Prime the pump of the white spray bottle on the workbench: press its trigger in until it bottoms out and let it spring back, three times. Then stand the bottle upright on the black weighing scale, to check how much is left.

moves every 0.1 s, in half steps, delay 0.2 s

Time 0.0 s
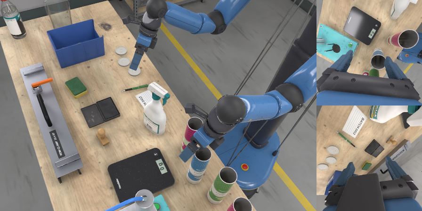C553 R488707458468592478488473405094e570689503 L538705362474596501570518569094e616682399

hold
R505498497496508499500
R515498492487520500500
R523498485482532500500
R531498482476542498500
R535498477470548496500
R537498474465550495500
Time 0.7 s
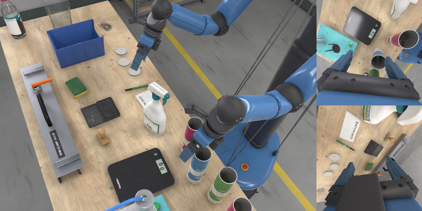C553 R491706455464590474471463412094e573692503 L538705362474596501570518569094e616682399

R539498475462552492500
R539498475461552491500
R539498475461550488500
R539496475459546487500
R541496477459546487500
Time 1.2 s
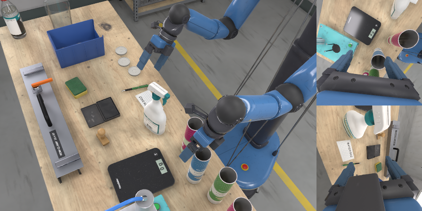C553 R502706448455582464433442453094e585698506 L538705362474596501570518569094e616682399

R541496477458546485500 L502498501
R541496477454544483500
R539496475456542481500
R536498476454538480500
R535498477453538479500
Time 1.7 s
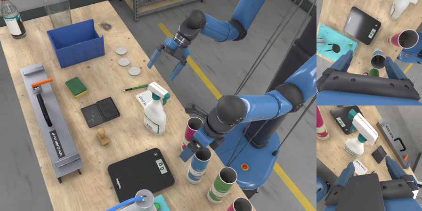C553 R513705442448572453416447511094e597703510 L538705362474596501570518569094e616682399

R532498477455536478500
R526500478460530479500
R521502478464526480500
R514502480467522483500
R510504485473516485500
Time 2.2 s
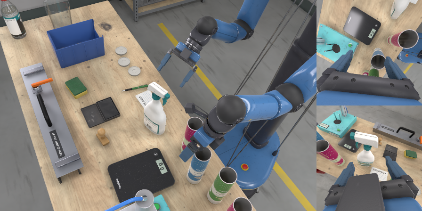C553 R522705435445561444420478555094e606706515 L538705362474596501570518569094e616682399

R507504488479512488500
R505502491486508491500
R503500497493504496500
hold
R500500500
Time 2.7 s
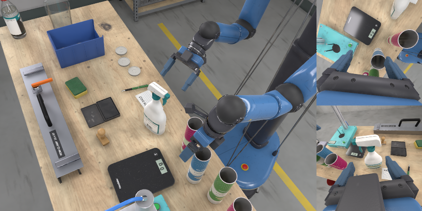C553 R524705432444556439426500568094e609707517 L538705362474596501570518569094e616682399

R500500500502500501490
R492508491497500503500
R479520475491502508500
R467528465488504514500
R464530459488504514500
R465526460489504509500
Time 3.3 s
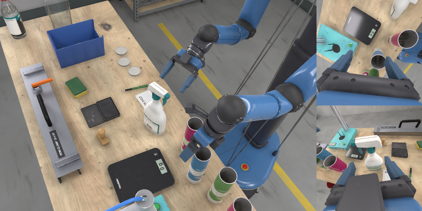C553 R521708429442552438427500568084e609707517 L538705362474596501570519569094e616682399

R466518466
R473512473
R478508479
R487506487
R492502494
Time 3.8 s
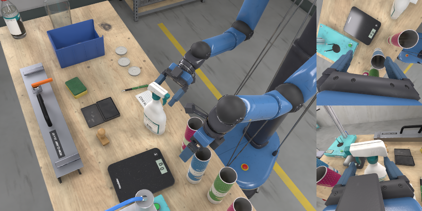C553 R512714419437544436429500570084e604705512 L538705362474596501570518569094e616682399

hold
R500498500
R500498500500500500460
R500498500500500500460
R500500500500500500460
R501500498500500500460
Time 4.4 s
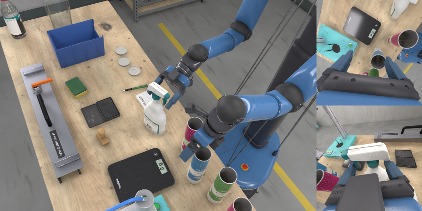C553 R510715417437544436429500570084e602705510 L538705362474596501570518569094e616682399

R500500500500500500473
hold
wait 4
R502500501500500500531
hold
hold
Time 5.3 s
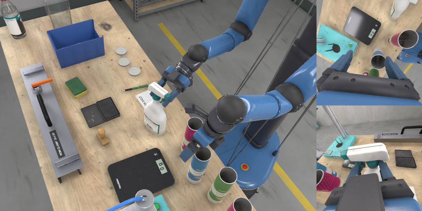C553 R510715417437544436429499570053e602705510 L538705362474596501570518569094e616682399

R500500500
hold
L500500500
R500498500500500500460
R500498500500500500460
R502498501500500500460
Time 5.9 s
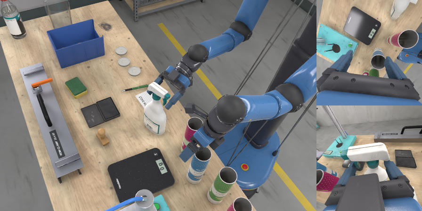C553 R510715417437544436429500570084e602705510 L538705362474596501570518569094e616682399

hold
R500498500500498500460
R500500500500500500473
hold
hold
hold
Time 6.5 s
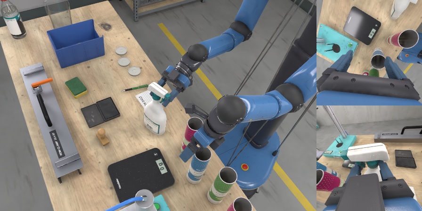C553 R510715417437544436429499570053e602705510 L538705362474596501570518569094e616682399

hold
R500500500498498499531
hold
hold
hold
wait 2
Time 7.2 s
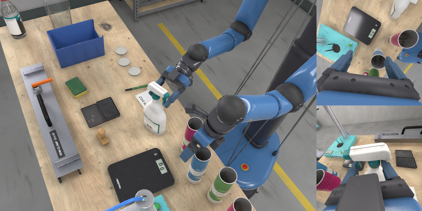C553 R510715417437544436428500570074e602705510 L538705362474596501570519569094e616682399

R502498501500500500460
R502498501500500500460
R500498500502500501460
hold
R501500498500500500464
R502502501
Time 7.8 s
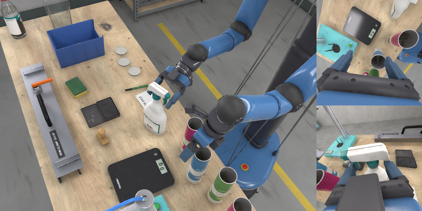C553 R510715417437544436428500570075e602705510 L538705362474596501570518569094e616682399

hold
hold
hold
hold
R500500500498500499535
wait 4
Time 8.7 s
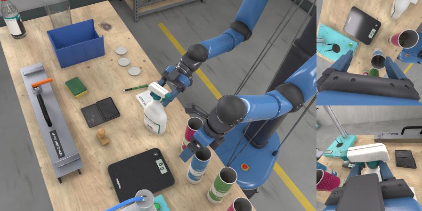C553 R510715417437544436428499570053e602705510 L538705362474596501570518569094e616682399

hold
R503498503
R512498510
R519498518
R522496521
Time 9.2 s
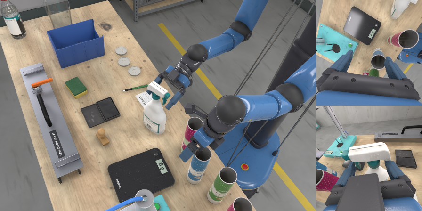C553 R510715417437544436428500570088e603705511 L538705362474596501570518569094e616682399

R519494521
R509496518
R498496514500500500460
R493498512500500500460
R491498508500500500460
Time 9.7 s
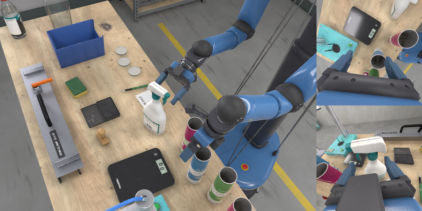C553 R515714422437544436428500570088e607706515 L538705362474596501570519569094e616682399

hold
R499500502
R500500503500500500472
hold
hold
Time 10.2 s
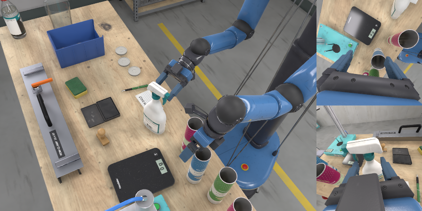C553 R513714424437544436428500570058e607706515 L538705362474596501570518569094e616682399

hold
hold
R491502492500496500500
R482506487500492500500
R479506482
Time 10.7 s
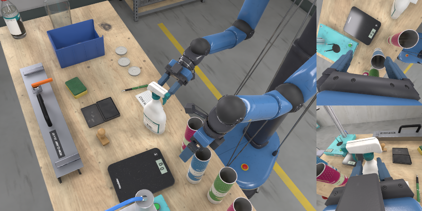C553 R513714424438544435428500569044e607706516 L538705362474596501570518569094e616682399

R480502478
R486500483
R492500491
R498500496
hold
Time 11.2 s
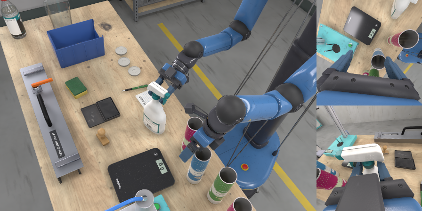C553 R508715420440544434426500567044e602705511 L538705361474596501570518569094e616682399

R500498500
R500498500500500500476
hold
hold
hold
R500498500
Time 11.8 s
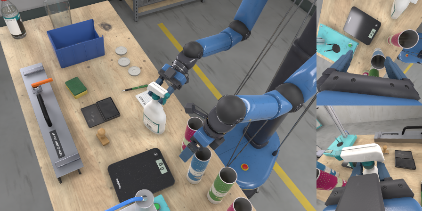C553 R507715419440544434426500567036e601704511 L538705362474596501570518569094e616682399

hold
R500496500
R500486500
R500472500
R500454500
R502450501
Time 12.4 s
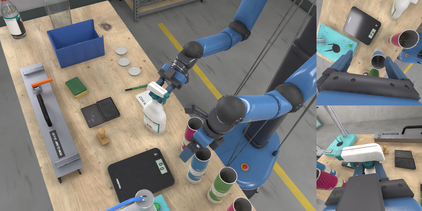C553 R507714419440545434426500567032e601704511 L538705361474596501570518569094e616682399

R503452503
R504462501
R503478500
R502490501
hold
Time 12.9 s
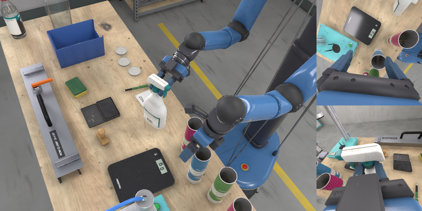C553 R507705419440545434426500567032e599704509 L538705361474596501570518569094e616682399

hold
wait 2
R504492501499500502500
R504492501
hold
hold
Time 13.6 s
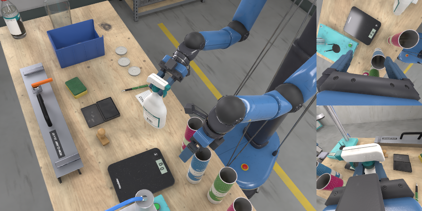C553 R507704419440544434426500567032e599704509 L538705361474596501570518569094e616682399

R499494486499498502500
R496494468499496502500
R491494445499494502500
R487498432500492500500
R484496416500492500500
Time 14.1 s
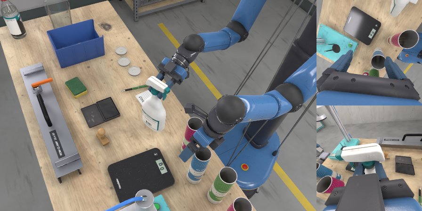C553 R506704414441544432425500566032e597703507 L538705362474596501570518569094e616682399

R482496406500490500500
R480494402500488500500
R482494404500490500500
R483494408500490500500
R484494411500490500500
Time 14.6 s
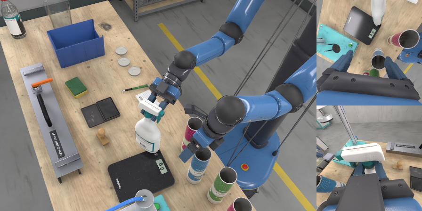C553 R500704389447544427419500559032e586694492 L538705361474596501570518569094e616682399

R483494421500490500500
R488496430500490500500
R491506448
R494514466500496500500
R499518486
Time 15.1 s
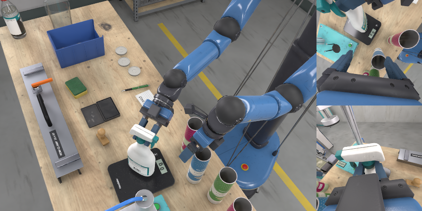C553 R496705365454543423414500551032e575675474 L538705361474596501570518569094e616682399

R501516498
R502510504
R502502504
hold
hold
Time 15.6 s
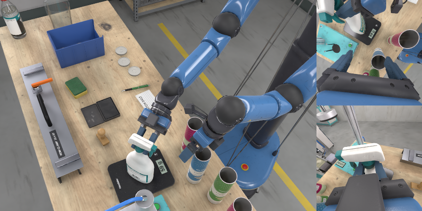C553 R495711362455544422413500550032e571666468 L538705361474596501570518569094e616682399

hold
R500500500502500501511
hold
R502500501500500500500
hold
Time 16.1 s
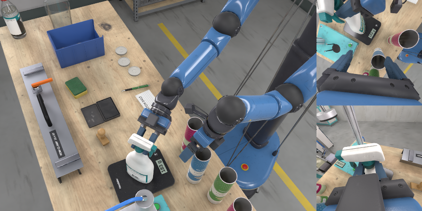C553 R495711362455544422413500550032e571665468 L538705361474596501570518569094e616682399

hold
hold
R503502503
R506502508
R511504515
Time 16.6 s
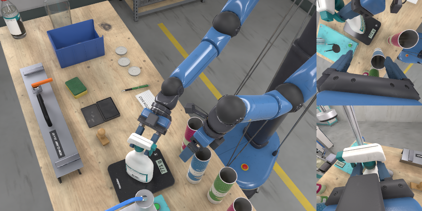C553 R495711362455544422414500550043e570665468 L538705362474596501570518569094e616682399

R515502526
R522496536
R528484547
R532470555500500500540
R535460558505500497540
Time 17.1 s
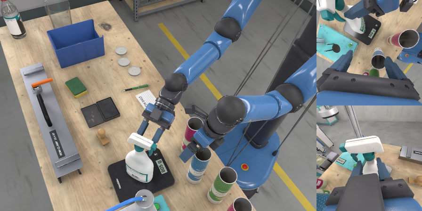C553 R499711369455544422413500550043e575677475 L538705361474596501570518569094e616682399

R533454557511500493540
R530456548512500492540
R526462540511500493540
R520468532509500495528
R515476523508500496500
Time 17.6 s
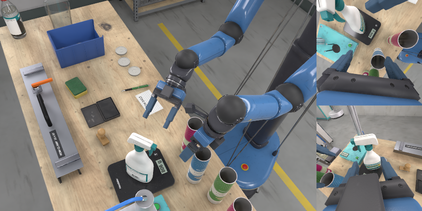C553 R507701383457551426414500550066e583689486 L538705362474596501570518569094e616682399

R508486512
hold
hold
hold
hold
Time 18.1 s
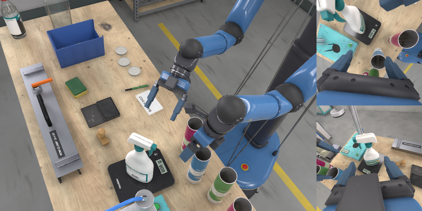C553 R510695389458556429414499551093e584691487 L538705362474596501570518569094e616682399

hold
hold
hold
R498500499
hold
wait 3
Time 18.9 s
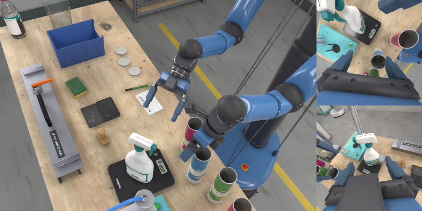C553 R510696388458556429414499551094e584690487 L538705362474596501570518569094e616682399

hold
hold
hold
hold
hold
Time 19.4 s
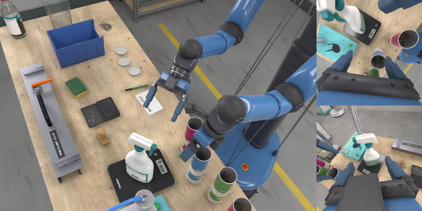C553 R510695388458556429414499551094e584690487 L538705362474596501570518569094e616682399

hold
hold
hold
hold
hold
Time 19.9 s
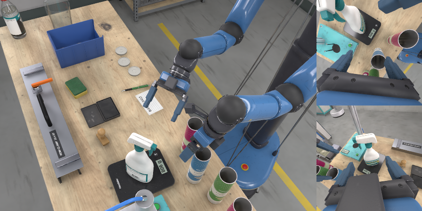C553 R510695388458556429414499551094e584690487 L538705362474596501570518569094e616682399

done
